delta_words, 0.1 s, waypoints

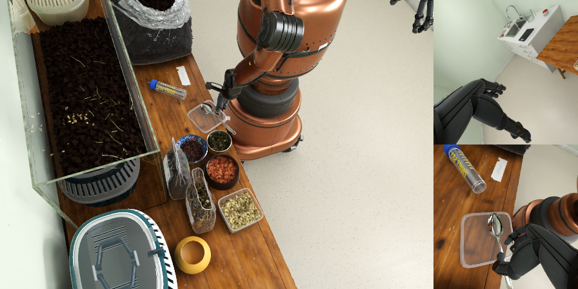R 73 1134 781, -29 81 -50, 8 55 83, 10, tips 14 23 91, 14 56 91, 5 36 62, -8 34 55. L 490 549 682, 0 100 0, -35 0 94, 81, tips 13 10 103, 18 -89 104, 3 -89 105, -11 -90 102. Camera 1180, 6 87 49, 100 -7 0

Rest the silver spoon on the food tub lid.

R up 12 near 2 tipaway 0 open 1t500500500i500500500m500500499r500500499 L right 0
